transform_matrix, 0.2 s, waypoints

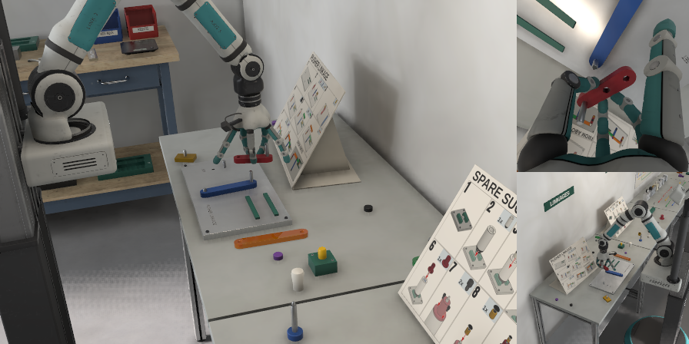R 533 62 90, 0 -1 -100, 35 94 -1, 26, tips 0 -22 146, 99 -32 140, 12 17 146, -12 17 145, -89 -29 145. Base. Camera 157 -1525 803, 21 88 -42, 96 -27 -7
matrix: -0.938 0.346 0.002 0.533 0.346 0.938 -0.008 0.062 -0.005 -0.007 -1.000 0.090; gripper: 0.026; thumb: 0.000 -0.022 0.146; index: 0.099 -0.032 0.140; middle: 0.012 0.017 0.146; ring: -0.012 0.017 0.145; little: -0.089 -0.029 0.145
base: 0.000 0.000 0.000

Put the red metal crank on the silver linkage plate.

matrix: -0.993 0.114 -0.002 0.488 0.114 0.993 0.001 0.160 0.003 0.000 -1.000 0.091; gripper: 0.012; thumb: 0.000 -0.010 0.140; index: 0.099 -0.033 0.141; middle: 0.010 0.007 0.142; ring: -0.009 0.008 0.141; little: -0.089 -0.030 0.144
